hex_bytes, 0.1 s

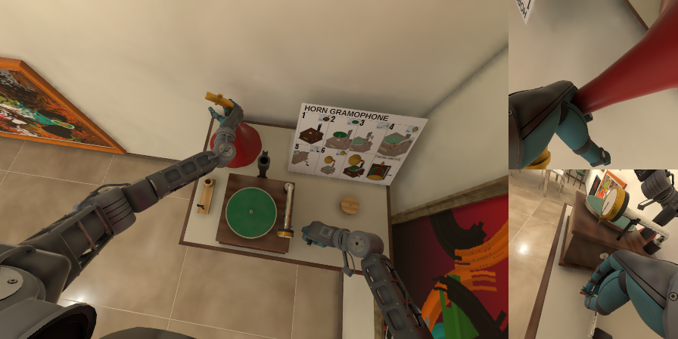R 204 882 75, -3 100 -8, -84 2 55, 10, tips 15 34 124, 23 59 125, 7 59 125, -10 43 56. L -113 721 539, -52 11 85, -85 4 -53, 23, tips 14 2 124, 19 -35 72, 6 -36 69, -9 -34 63. Base. Head 24 69. Camera 939, 0 93 36, 100 0 0

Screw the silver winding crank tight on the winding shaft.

7F68377E57F3811972FFF800800800800800800800800800800800800800800800800800800BDB800800800800800800800800800800800800800800800800800
